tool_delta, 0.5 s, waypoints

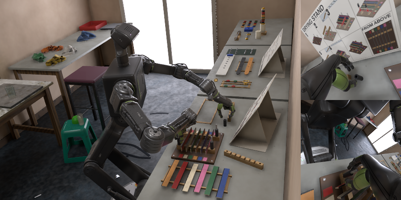R 31 973 1419, -1 100 3, -39 -3 92, 28, tips 15 25 125, 24 69 126, 6 68 126, -10 41 60, -22 40 55. L 325 981 1622, 0 100 0, -99 0 13, 33, tips 15 -23 125, 24 -70 125, 7 -71 126, -10 -40 66, -22 -39 59. Base. Camera 1051, -6 45 89, 99 13 0

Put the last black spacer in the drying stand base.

R500500471500500500499t500500500i500499500m500500500r500499505l500500503 L501504526500500500488t500493500i500505500m500506500r500500500l500500499 B500500500
